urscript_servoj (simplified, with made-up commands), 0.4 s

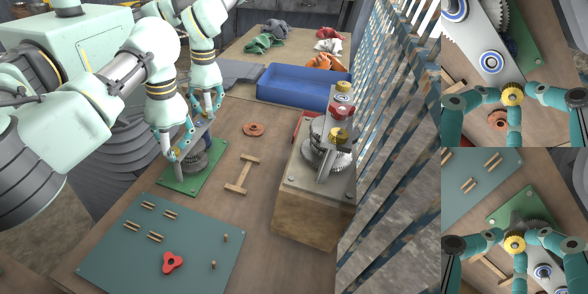R joints 98 36 -82 130 -117 117 126, 357 -128 125, 0 0 -100, -35 94 0, 29, tips 0 -23 146, 18 12 146, -13 17 146. L joints 114 22 -102 124 -100 91 -112, 362 54 124, 0 0 -100, -100 3 0, 28, tips 0 23 145, 14 -19 145, -17 -10 145. Torso joints 260. Base. Camera 620 -465 494, -29 69 -66, 93 37 -2
right: servoj([1.7032, 0.6210, -1.4303, 2.2772, -2.0396, 2.0502, 2.2018])
right: rq_move(204)
right: set_thumb([0.000, -0.023, 0.146])
right: set_index([0.018, 0.012, 0.146])
right: set_middle([-0.013, 0.017, 0.146])
left: servoj([1.9833, 0.3882, -1.7738, 2.1607, -1.7442, 1.5877, -1.9490])
left: rq_move(205)
left: set_thumb([0.000, 0.023, 0.145])
left: set_index([0.014, -0.019, 0.145])
left: set_middle([-0.017, -0.010, 0.145])
set_torso([0.260])
set_base([0.000, 0.000, 0.0000])

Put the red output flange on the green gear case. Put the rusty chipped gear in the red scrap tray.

right: servoj([1.7503, 0.6364, -1.4138, 2.2527, -1.9949, 2.0726, 2.1354])
right: rq_move(180)
right: set_thumb([0.000, -0.029, 0.146])
right: set_index([0.025, 0.014, 0.146])
right: set_middle([-0.024, 0.016, 0.147])
left: servoj([2.0238, 0.3993, -1.7463, 2.1318, -1.6995, 1.6276, -1.9272])
left: rq_move(168)
left: set_thumb([0.000, 0.035, 0.147])
left: set_index([0.030, -0.018, 0.146])
left: set_middle([-0.030, -0.017, 0.146])
set_base([0.000, 0.000, 0.0006])
